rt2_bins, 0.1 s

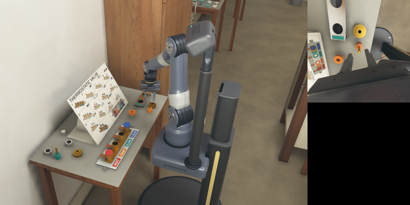R 296 -198 100, 0 0 -100, -93 -38 0, 38. Base. Camera -205 1280 1218, 25 -77 -59, -95 -32 3

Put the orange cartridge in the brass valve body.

0 128 128 113 128 128 128 192 128 128 128
